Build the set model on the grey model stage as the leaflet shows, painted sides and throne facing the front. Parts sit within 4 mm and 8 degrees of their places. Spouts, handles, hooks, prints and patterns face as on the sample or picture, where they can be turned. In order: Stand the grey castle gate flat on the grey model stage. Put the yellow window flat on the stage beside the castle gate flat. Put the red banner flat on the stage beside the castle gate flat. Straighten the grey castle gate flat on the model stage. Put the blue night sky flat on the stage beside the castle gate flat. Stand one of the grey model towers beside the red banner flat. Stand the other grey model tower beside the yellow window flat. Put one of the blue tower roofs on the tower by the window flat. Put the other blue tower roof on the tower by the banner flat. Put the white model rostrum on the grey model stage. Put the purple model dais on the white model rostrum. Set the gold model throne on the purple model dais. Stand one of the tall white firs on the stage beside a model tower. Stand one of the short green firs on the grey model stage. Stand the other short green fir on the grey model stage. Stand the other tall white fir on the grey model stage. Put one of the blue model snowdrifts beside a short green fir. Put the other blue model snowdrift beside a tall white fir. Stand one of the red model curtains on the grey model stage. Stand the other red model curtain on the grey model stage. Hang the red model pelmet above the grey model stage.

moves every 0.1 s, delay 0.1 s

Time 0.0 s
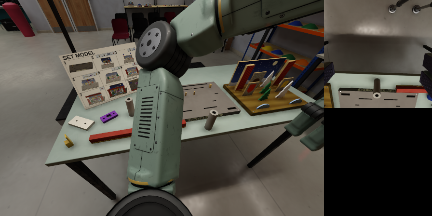C544 R569541281500600500403500477120e500523319

hold
R489501509501499500500e485500501
R472503522502498500500e462500500
R459504532502497501500e446501498
R455505535502496501500e441501493
R457505534503497501500e444501489
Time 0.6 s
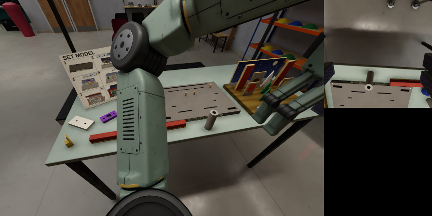C544 R557542290500600502403500474120e487523319

R457504534503497501500e445501484
R455504535503496502500e447501481
R456504534503496502500e451502478
R456505535503497502500e454503476
R456505535503497502500e458504475
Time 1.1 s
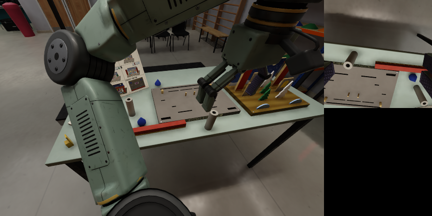C544 R535544308498600507405500468120e458525311

R457504534503496502500e463505476
R457504534503496501500e467506477
R457504534503497501500e471507478
R456505535503497502500e474507479
R456505535503496502500e478508482
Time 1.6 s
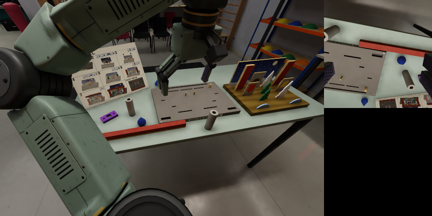C544 R512547326496599511407500463120e439528299

R457504535503496502500e481508484
R456505535503496502500e483509486
R457505534504497502500e485510489
R458504535504497502500e488507489
R457504536503496501500e490499484
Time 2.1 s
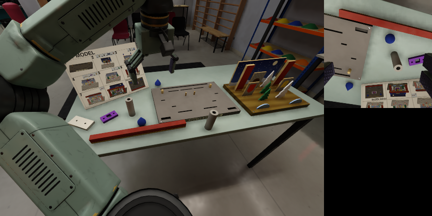C544 R489549344492598516410500457120e429533291

R457505535503496501500e493497486
R457504535504496502500
R456505536504497502500
R456505536503497502500
R457505535503496502500
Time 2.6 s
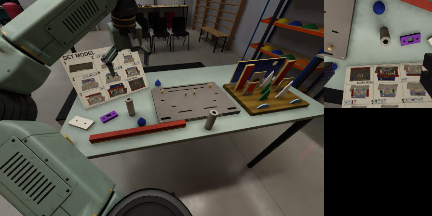C544 R467552362489598519413500452120e425534286

R458504535503496502500
R461504534503497502500
R465504530503497502500
R475503521
R489501511502499501500
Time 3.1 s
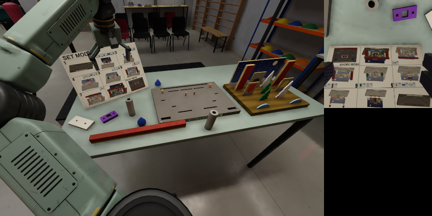C544 R446554378486596522416500446120e426537289

hold
hold
hold
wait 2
R501500501
hold
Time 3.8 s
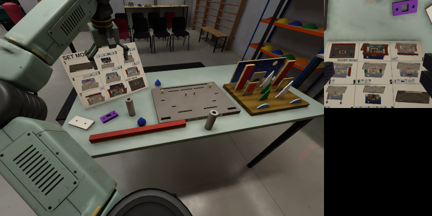C544 R445554379485596523416500446120e426538290

hold
hold
R523500496499502499500
R546501493497505498500
R559501491496506498500
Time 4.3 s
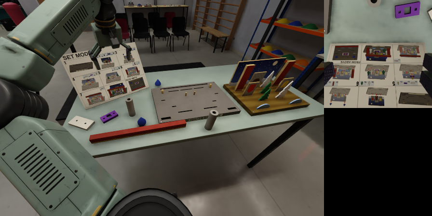C544 R451554378487596523415500448120e427537291

R557502491496506498500
R556501491496506498500
R557501491496506497500
R556501491495506498500
R555502491495506498500
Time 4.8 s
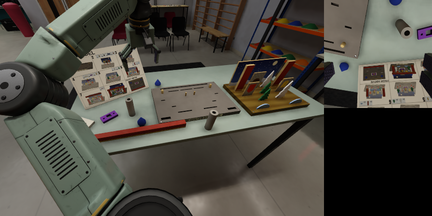C544 R480555374492598517410500457120e434535299

R557502491496507498500
R557501491496507497500
R557501492496506498500
R557501492495506498500
R557502491495506498500
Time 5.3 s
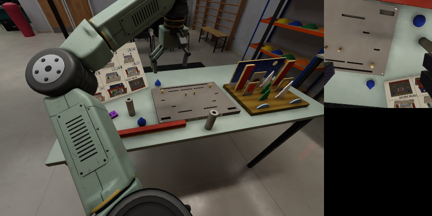C544 R510556369496599510405499468120e447533309

R555502491496506498500
R556501491496506498500
R556501491496506498500
R552501492496505499500
R543501493497505499500
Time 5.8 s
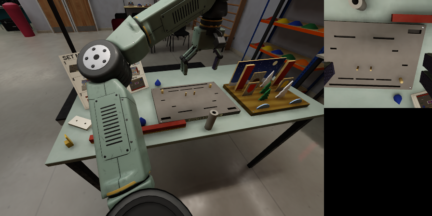C544 R539556364499600502402500478120e467532319

R525501496
hold
hold
hold
hold
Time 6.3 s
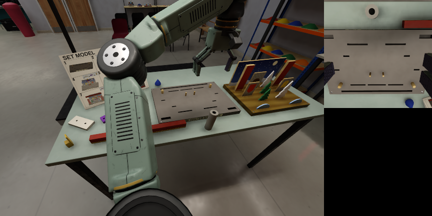C544 R548557363500600500402500481120e476532322

hold
hold
R499500500
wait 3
B500499500
B501497502
B502493504
B504489505
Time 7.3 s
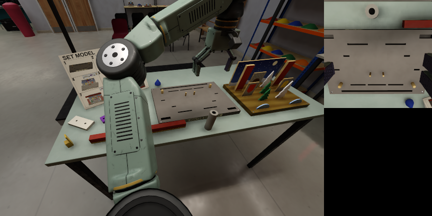C544 R547556363500600500402500481120e476532322

B505485507
B506481509
B507477511
B508474512
B509471514
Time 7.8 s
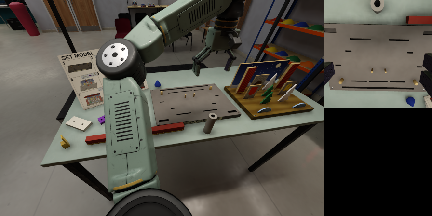C544 R547556363500600500402500481120e476532322

B510468516
B511466517
B512463518
B513460519
B513458520
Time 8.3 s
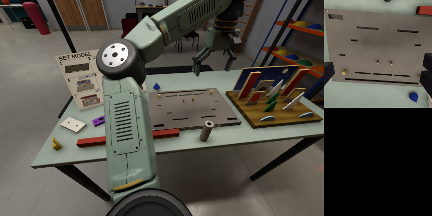C544 R547556363500600500402500481120e476532322

B514456521
B514456521
B515454522
B515453523
B515454523
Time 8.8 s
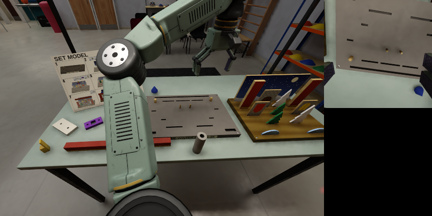C544 R547556363500600500402500481120e476532322

B515454522
B515454522
B515454522
B515454522
B514456521
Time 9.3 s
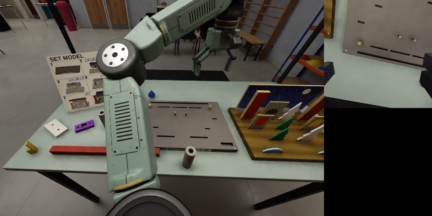C544 R547557363500600500402500481120e476532322

B513458520
B513460520
B512462519
B511464518
B510466516
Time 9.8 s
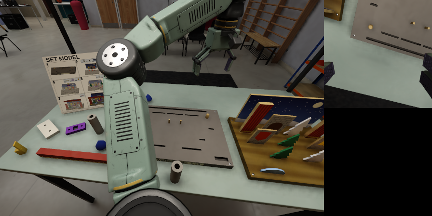C544 R547557363500600500402500481120e475532322

B510470514
B509473513
B508476512
B506480510
B505483508
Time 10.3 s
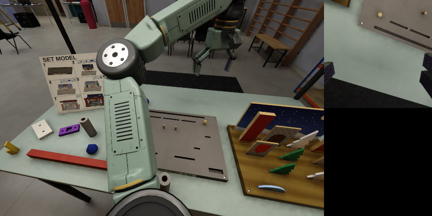C544 R547557363500600500402500481120e476532322

B504487506
B503491504
B502495503
hold
hold
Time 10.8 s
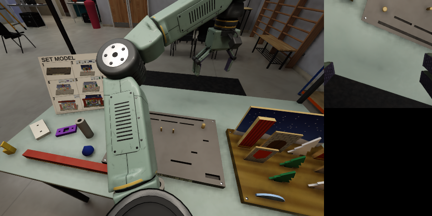C544 R547557363500600500402500481120e475532322

hold
hold
hold
R510499479500506500500
R521498458500512500500
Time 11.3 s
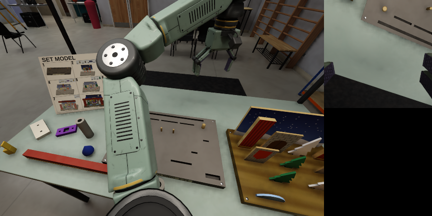C544 R548557363500600500402500481120e476532322

R526498447500515500500
R526498447500514500500
R526498447499515500500
R527498447499515500500
R526498447499515500500
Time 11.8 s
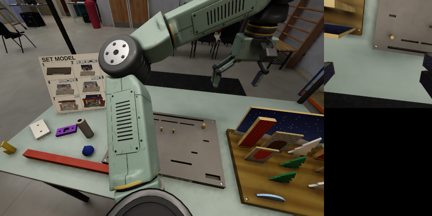C544 R560556336500600501400500507120e478530322

R526498447499515500500
R526498447499515500500e523491497
R526498448499514500500e526493498
R526498448499514500500e534504504
R526498447499515499500e539506504
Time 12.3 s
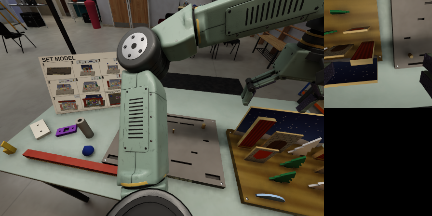C544 R574554309499600501405499532120e489526321

R526498448499515499500
R525498448500515500500
R525498447500515500500e544499493
R526498449499514500500e548505493
R524498454499513500500e544504490
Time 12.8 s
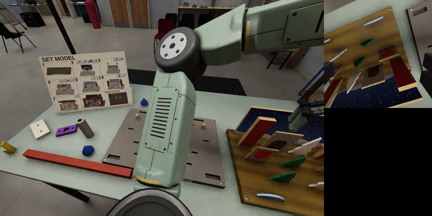C544 R587553282500600501417499556120e510526319

R519499460499511500500
R511499475500507499500
hold
hold
R500500501
